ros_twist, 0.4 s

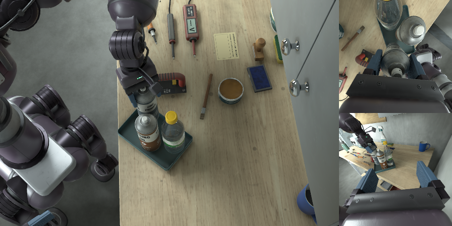R 567 -78 263, 19 98 -7, 98 -19 4, 94. L 446 320 180, 33 -14 -93, -39 -92 0, 60. Camera 858 25 1175, -30 27 -91, 75 66 -5

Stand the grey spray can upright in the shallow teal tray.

right_twist: {linear: {x: 0.000, y: 0.000, z: 0.000}, angular: {x: 0.00, y: 0.00, z: 0.00}}
right_gripper: {position: 0.094}
left_twist: {linear: {x: -0.014, y: -0.034, z: -0.004}, angular: {x: 0.01, y: 0.00, z: -0.06}}
left_gripper: {position: 0.049}
